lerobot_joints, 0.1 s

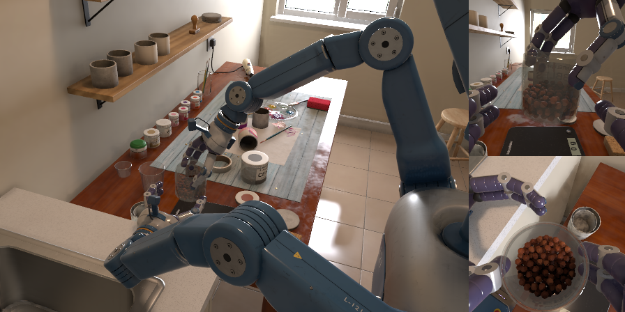R joints 158 13 103 16 -29 36, 624 -225 263, 45 27 -85, 55 -84 2, 68, tips 0 -46 145, 12 39 147, -12 40 147. L joints 112 -19 64 107 -82 -45, 631 -168 230, 0 -100 0, -100 0 0, 98, tips 0 58 146, 12 -57 146, -12 -57 147. Torso joints 640. Camera 293 522 832, 24 -81 -53, -95 -32 5
{"right_j1.pos": 157.6, "right_j2.pos": 13.1, "right_j3.pos": 102.6, "right_j4.pos": 15.6, "right_j5.pos": -29.0, "right_j6.pos": 36.4, "right_grip.pos": 54, "right_thumb_x.pos": 0.0, "right_thumb_y.pos": -45.5, "right_thumb_z.pos": 145.4, "right_index_x.pos": 11.5, "right_index_y.pos": 38.8, "right_index_z.pos": 146.5, "right_middle_x.pos": -11.5, "right_middle_y.pos": 39.6, "right_middle_z.pos": 146.7, "left_j1.pos": 111.9, "left_j2.pos": -18.9, "left_j3.pos": 63.9, "left_j4.pos": 107.1, "left_j5.pos": -81.8, "left_j6.pos": -44.5, "left_grip.pos": 77, "left_thumb_x.pos": 0.0, "left_thumb_y.pos": 57.9, "left_thumb_z.pos": 145.6, "left_index_x.pos": 11.5, "left_index_y.pos": -57.0, "left_index_z.pos": 146.4, "left_middle_x.pos": -11.5, "left_middle_y.pos": -56.6, "left_middle_z.pos": 146.9, "t1.pos": 640.1}

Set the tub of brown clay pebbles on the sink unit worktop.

{"right_j1.pos": 157.0, "right_j2.pos": 6.4, "right_j3.pos": 102.2, "right_j4.pos": 28.9, "right_j5.pos": -31.8, "right_j6.pos": 25.8, "right_grip.pos": 42, "right_thumb_x.pos": 0.0, "right_thumb_y.pos": -19.6, "right_thumb_z.pos": 141.3, "right_index_x.pos": 11.5, "right_index_y.pos": 17.6, "right_index_z.pos": 143.2, "right_middle_x.pos": -11.5, "right_middle_y.pos": 17.4, "right_middle_z.pos": 143.2, "left_j1.pos": 112.0, "left_j2.pos": -19.0, "left_j3.pos": 64.0, "left_j4.pos": 107.2, "left_j5.pos": -81.8, "left_j6.pos": -44.5, "left_grip.pos": 77, "left_thumb_x.pos": 0.0, "left_thumb_y.pos": 58.3, "left_thumb_z.pos": 145.9, "left_index_x.pos": 11.5, "left_index_y.pos": -57.0, "left_index_z.pos": 147.1, "left_middle_x.pos": -11.5, "left_middle_y.pos": -56.5, "left_middle_z.pos": 146.8, "t1.pos": 640.1}
